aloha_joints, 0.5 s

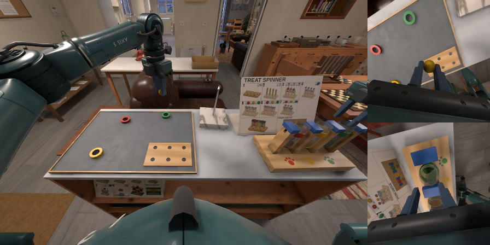R joints 113 70 -109 60 -84 96 -103, 453 -594 1054, 0 0 -100, -100 -2 0, 42. L joints 101 15 -86 59 -84 100 6, 571 92 1103, 1 -2 -100, -64 -77 2, 23. Torso joints 412. Base. Camera 113 0 1346, 74 0 -67, 0 -100 0
[1.767, 0.267, -1.494, 1.037, -1.458, 1.754, 0.101, 0.21, 1.976, 1.229, -1.908, 1.043, -1.475, 1.676, -1.796, 0.38, 0.412, 0.000, 0.000, 0.000]

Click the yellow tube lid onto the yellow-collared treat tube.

[1.767, 0.266, -1.494, 1.035, -1.458, 1.754, 0.101, 0.00, 2.010, 1.210, -1.900, 1.489, -1.421, 1.661, -1.348, 0.62, 0.412, 0.000, 0.000, 0.000]
